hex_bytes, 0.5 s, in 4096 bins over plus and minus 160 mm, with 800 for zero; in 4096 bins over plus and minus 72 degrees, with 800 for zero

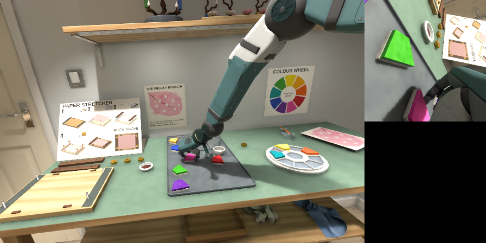R 12 384 663, 15 86 49, -96 0 30, 25, tips 15 18 124, 15 74 125, 6 43 71. Base. Camera 406, -2 31 95, 100 6 0

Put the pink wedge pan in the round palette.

7E580F8058FAAD5B64E408008008008008008008018017CE800800800
